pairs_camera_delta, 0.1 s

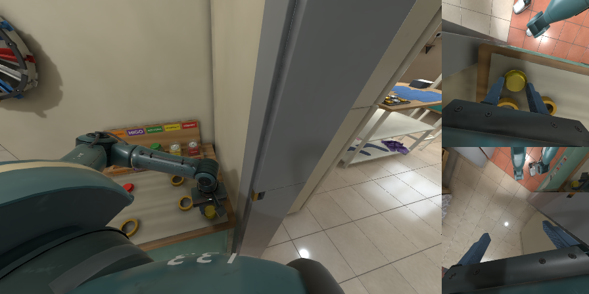R 354 21 131, 0 76 65, -88 -31 37, 110. L -41 230 552, -1 77 64, -97 15 -19, 46. Base. Head 29 40. Camera 1391, 0 -76 -64

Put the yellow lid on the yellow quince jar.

R: position x=+0 y=+0 z=+0 | L: position x=+0 y=+8 z=+7 | base forward=+0 left=+0 turn_left=+0.0
